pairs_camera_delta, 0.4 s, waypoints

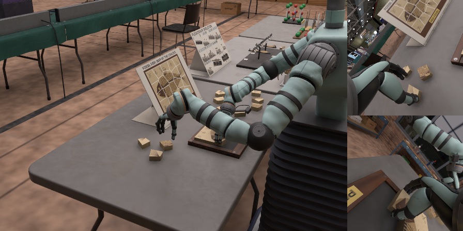R 198 97 1484, -14 96 25, -45 16 -88, 50, tips 13 7 105, 18 70 106, 4 70 106. L -24 71 1385, -2 90 44, 68 34 -65, 51, tips 13 -7 105, 18 -71 106, 3 -70 105. Base. Camera 771, 2 -90 -44

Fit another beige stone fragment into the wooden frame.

R: position x=+0 y=+0 z=+0 grip=+10 thumb thumb_x=+0 thumb_y=-6 thumb_z=+0 index index_x=+0 index_y=+7 index_z=+0 middle middle_x=+0 middle_y=+6 middle_z=+0 | L: position x=+0 y=+0 z=+0 grip=+1 thumb thumb_x=+0 thumb_y=+1 thumb_z=+0 index index_x=+0 index_y=+0 index_z=+0 middle middle_x=+0 middle_y=+0 middle_z=+0 | base forward=+0 left=+0 turn_left=+0.0
